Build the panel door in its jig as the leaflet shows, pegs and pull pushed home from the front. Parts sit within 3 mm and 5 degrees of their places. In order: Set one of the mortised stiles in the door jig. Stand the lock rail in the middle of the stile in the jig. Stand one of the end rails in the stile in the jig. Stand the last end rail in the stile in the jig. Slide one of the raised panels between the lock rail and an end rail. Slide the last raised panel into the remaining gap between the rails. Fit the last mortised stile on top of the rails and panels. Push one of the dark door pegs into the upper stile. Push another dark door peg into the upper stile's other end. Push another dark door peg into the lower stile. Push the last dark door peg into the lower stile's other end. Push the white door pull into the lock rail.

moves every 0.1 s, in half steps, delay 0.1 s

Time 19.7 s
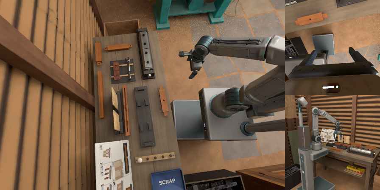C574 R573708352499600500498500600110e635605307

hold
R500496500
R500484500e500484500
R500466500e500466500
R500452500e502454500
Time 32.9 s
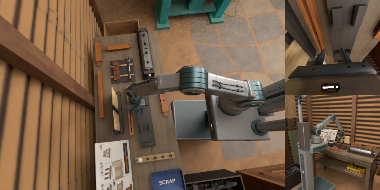C574 R489749285505591458599500512051e547633300

R447516475
R466510483
R482506492498502500500
R493502497
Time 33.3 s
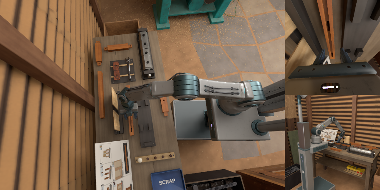C574 R482752281505591458599500512051e544640298

hold
hold
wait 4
R494512540
R488526576
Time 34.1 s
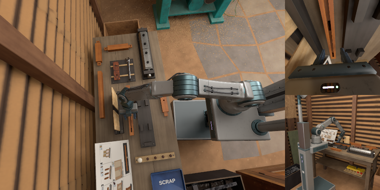C574 R481752281505590458599500511051e544640298

R488550585
R492564559500500500500
R497560535
R497542523
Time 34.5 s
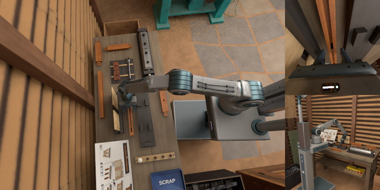C574 R479761295505590458599500511051e541649306

R499522515
hold
hold
R500498498502500500460
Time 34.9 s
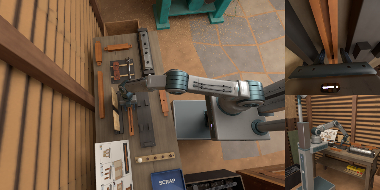C574 R479767299505591458599500511051e540654309

R500498500502500500460
R500500500500500500460
R500500500
hold
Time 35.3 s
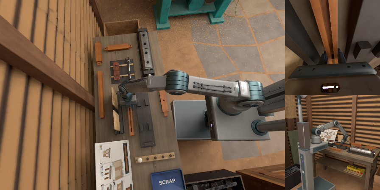C574 R479767298505591458599500511028e540654308

hold
R502470500
R508440498500498500500
R528418490
R555420480500496500500
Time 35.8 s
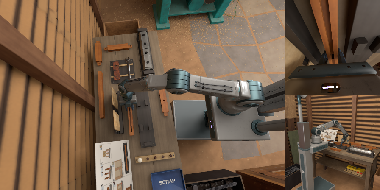C574 R479761298505591458599500511028e541649308

R578432471
R587450467
R585476465
R571496468500498500500
